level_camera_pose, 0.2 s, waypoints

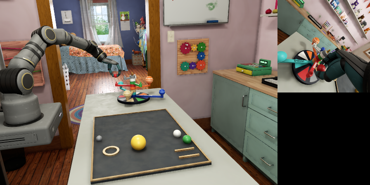R -153 269 1265, 14 99 -3, 97 -14 -20, 18, tips 14 24 104, 18 55 105, 3 54 105. Base. Camera 421, -1 29 96, 100 5 0
R462567566514599497597486480018t500500500i500500500m500500500 B500500500

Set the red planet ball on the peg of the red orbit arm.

R461571567514599497597486480004t502517494i499488496m500494498
